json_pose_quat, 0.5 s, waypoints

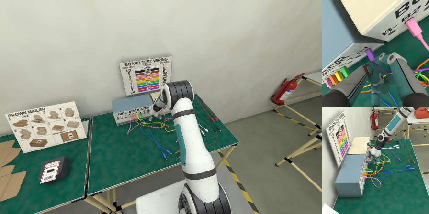R 771 -22 935, 50 9 -86, -87 5 -50, 39, tips 0 28 100, 9 -1 143, 16 22 109, -16 22 108, -10 -1 144. Base. Camera 23 160 1731, 69 -24 -68, -32 -95 0
{"arm": {"position": [0.771, -0.022, 0.935], "rotation": [0.218, -0.673, 0.691, -0.148], "gripper": 0.039, "thumb": [0.000, 0.028, 0.100], "index": [0.009, -0.001, 0.143], "middle": [0.016, 0.022, 0.109], "ring": [-0.016, 0.022, 0.108], "little": [-0.010, -0.001, 0.144]}, "base": [0.000, 0.000, 0.000]}

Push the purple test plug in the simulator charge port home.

{"arm": {"position": [0.771, -0.022, 0.936], "thumb": [0.000, 0.029, 0.100], "index": [0.019, -0.004, 0.144], "little": [-0.019, -0.005, 0.144]}}
